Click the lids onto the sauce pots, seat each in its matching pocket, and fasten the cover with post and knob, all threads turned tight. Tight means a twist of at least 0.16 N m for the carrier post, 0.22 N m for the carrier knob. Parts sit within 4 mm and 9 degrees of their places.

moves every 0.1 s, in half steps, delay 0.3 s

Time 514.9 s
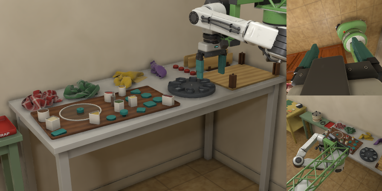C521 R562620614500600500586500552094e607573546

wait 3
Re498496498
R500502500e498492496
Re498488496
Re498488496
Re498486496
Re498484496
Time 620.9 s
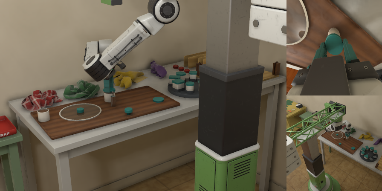C521 R450682745500600500524500597047e449624662

R500522500
R500528500
hold
hold
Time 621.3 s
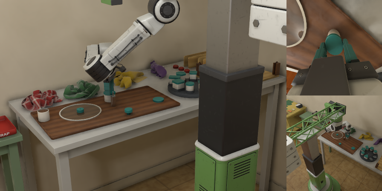C521 R451686745500600500524500597047e449625662

R500522500
R500514500
R500498500
R500484500
R500474500
R500476500
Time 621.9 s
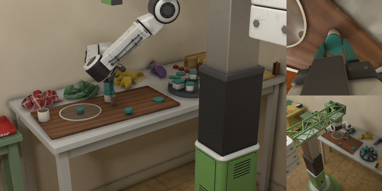C521 R451686745500600500524500597047e449625662

R502486500
hold
hold
hold
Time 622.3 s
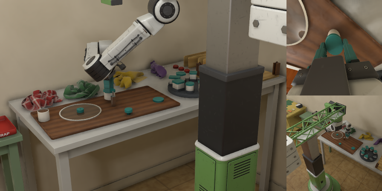C521 R450683745500600500524500597047e449624662

R502488500
R510474501
R533460509e491490513
R558454515e492494525
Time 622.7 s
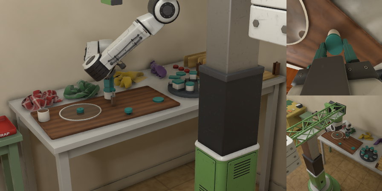C521 R451681745500600500524500597047e449624662

R580458521e497500536
R596468523e490490549
R605476527e483478562
R605482527500498500500e488480569
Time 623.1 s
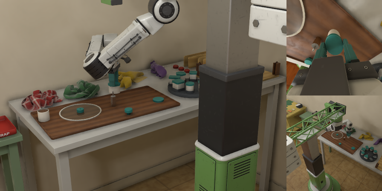C521 R459673747500600500524500597047e447623664

R607486527e497482577
R607490527e503486582
R607492527e516496585
R607492527e520492591
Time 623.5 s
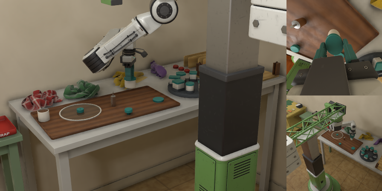C521 R481669752500600500523500597047e445620676

R607490527e528492592
R605492527e540498591
R607492527e543490595
R607492529500498500500e549488594
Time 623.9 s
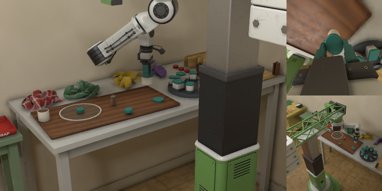C521 R503667758500600500523500597047e447618695

R605492529e562498587
R607492527e571506576
R607490527e577504571
R607492527e581500569
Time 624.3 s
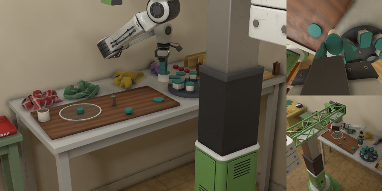C521 R526665764499600499522501598047e457615715

R605492527e582496565
R605492527502498498500e586494559
R607490527e589490554
R607494527e593486550
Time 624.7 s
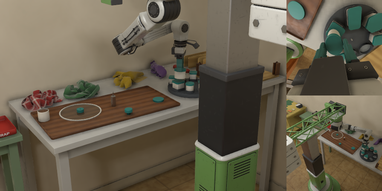C521 R548664770499600499522501598047e473616731

R605504527e594486544
R599518525e591490532
R580538521
R556554515
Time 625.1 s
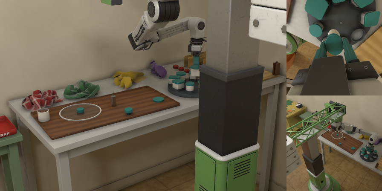C521 R571663775500600500521500598047e492614743

R529552509
R510536505
R500518502
hold
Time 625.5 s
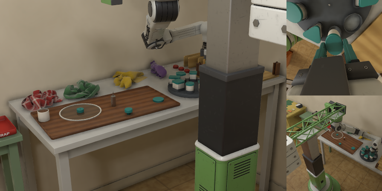C521 R586671779500600500521500598047e509614747

R498500500
hold
hold
hold
R500506498
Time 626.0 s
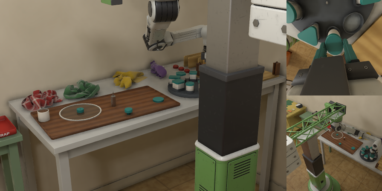C521 R587675779500600500521500598047e511616746

R500514498
R500522500
R500524500
R500522500
R500518500
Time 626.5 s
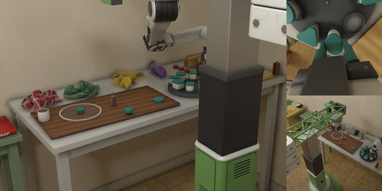C521 R587677779500600500521500598047e511616746

R500510500
hold
hold
R500502498500498500510
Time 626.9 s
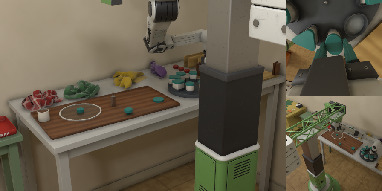C521 R587681779500600500521500598047e511618744

R500502498500498500509e501494506
Re501494506
hold
hold
hold
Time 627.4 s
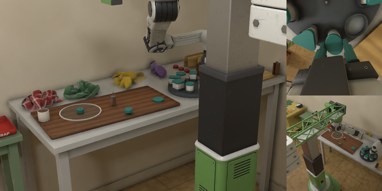C521 R587681779500600500520500598047e511618745

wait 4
R498486500
R494472499500502500500
R475458488500504500500
R453452474500506500500
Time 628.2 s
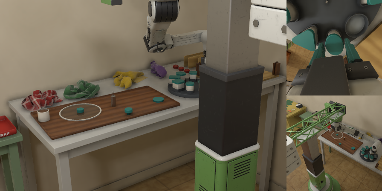C521 R587682779500600500520500598056e511618745

R428468462500508500500
R410490454498510502516e409512466
R401502449498512502500e402512457
R399504449498512500500e401510449
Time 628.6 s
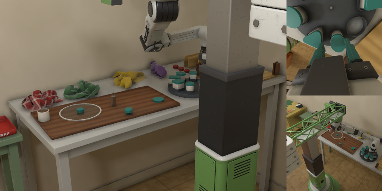C521 R582674777500600501523499597056e505617745

R401506447498512500500e404508440
R399506449500512500500e406504436
R399506449500512502500e408498432
R399506449498512502500e411490430
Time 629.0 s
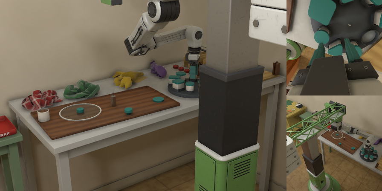C521 R562673767500600500530500595061e485619736

R399506449498512500500e413484424
R399512449498512500500e416480417
R403526450498512500500e426480414
R414544456498512502500e440484417
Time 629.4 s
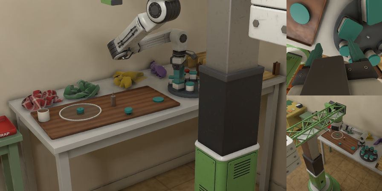C521 R541674756500600501538499592072e465619721

R435562466500508502500e462494433
R458572478500504500500e484504453
R479560490
R492540497
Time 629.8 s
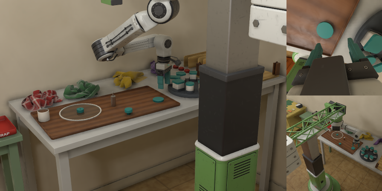C521 R521680746500600500546500589072e450615704

R498518500
hold
hold
R502506500
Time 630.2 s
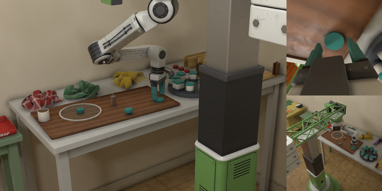C521 R515692743500600500548500588072e448617697

R502514500
R500516500
R500514500500502500476
R500510500
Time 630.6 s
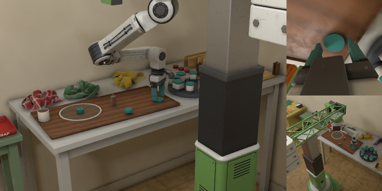C521 R515694743500600500548500588072e448617696

R500504500500500500500
hold
hold
hold
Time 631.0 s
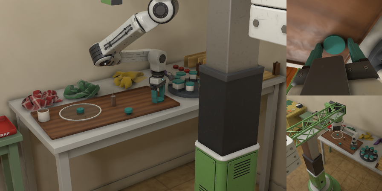C521 R515697743500600500549500587071e449619696

hold
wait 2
R500486498
R498468498
R485442493
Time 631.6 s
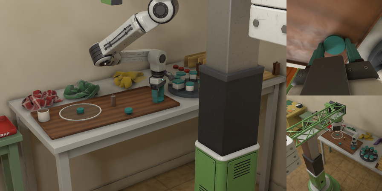C521 R515696743500600500548500588059e449619696

R469424489e465456487
R444420479e451440466
R421430469e444434441
R404450462e448436416
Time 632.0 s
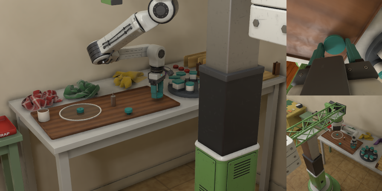C521 R513688742500600500548500588059e447616695

R398466459e455436404
R394480457e467440401
R392490458e477444400
R390496458e485446401
